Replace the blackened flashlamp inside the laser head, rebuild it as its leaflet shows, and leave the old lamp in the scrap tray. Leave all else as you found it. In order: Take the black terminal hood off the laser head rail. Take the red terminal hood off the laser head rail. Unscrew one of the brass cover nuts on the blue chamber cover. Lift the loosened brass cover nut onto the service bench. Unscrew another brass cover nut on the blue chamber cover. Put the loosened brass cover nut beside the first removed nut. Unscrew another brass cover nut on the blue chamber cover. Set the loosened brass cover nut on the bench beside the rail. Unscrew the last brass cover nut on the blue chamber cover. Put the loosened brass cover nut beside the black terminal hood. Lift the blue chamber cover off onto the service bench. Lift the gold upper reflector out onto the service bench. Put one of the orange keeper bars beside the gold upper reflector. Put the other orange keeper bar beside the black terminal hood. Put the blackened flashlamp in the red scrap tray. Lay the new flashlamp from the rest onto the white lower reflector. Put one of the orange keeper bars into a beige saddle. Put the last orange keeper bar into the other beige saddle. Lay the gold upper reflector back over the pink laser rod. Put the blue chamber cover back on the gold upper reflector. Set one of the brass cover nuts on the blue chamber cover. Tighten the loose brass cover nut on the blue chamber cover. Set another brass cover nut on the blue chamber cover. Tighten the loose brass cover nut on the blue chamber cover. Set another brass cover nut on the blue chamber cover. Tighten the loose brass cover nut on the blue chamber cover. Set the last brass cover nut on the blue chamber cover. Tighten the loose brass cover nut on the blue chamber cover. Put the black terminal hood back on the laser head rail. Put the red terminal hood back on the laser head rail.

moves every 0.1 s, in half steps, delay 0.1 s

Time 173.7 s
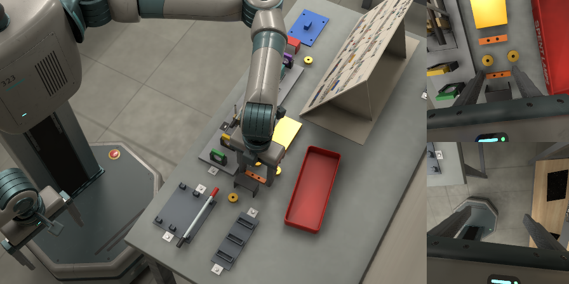C559 R392795365500600500430500429128e322740319 L508826421500600500584500447070e514755506

L490402539
L482412575
L474436606500500500460e498470594
L472476630500500502460e493488617
L470504632500500502460e487500621
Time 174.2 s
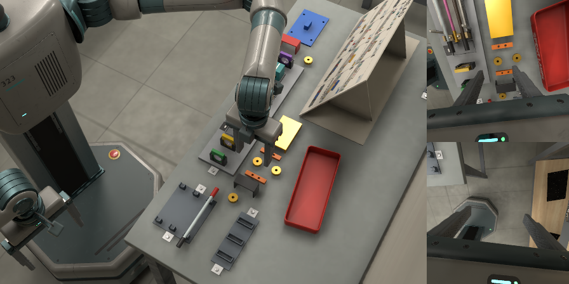C559 R392795365500600500430500429128e322740319 L506811433501600500584499447053e514748520

L475526610502500502486e488510601
L479532579
L489524545
hold
hold
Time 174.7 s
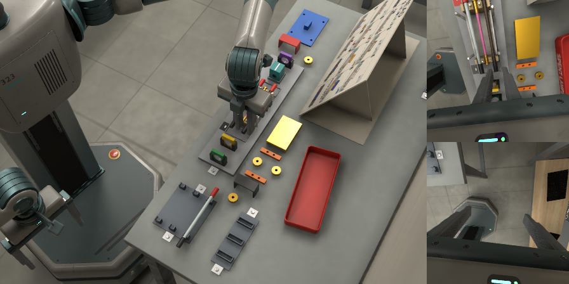C559 R392795365500600500430500429128e322740319 L502815451500600500585500447023e512750535

L496500502
hold
hold
L498510502
L498522502
L498528502
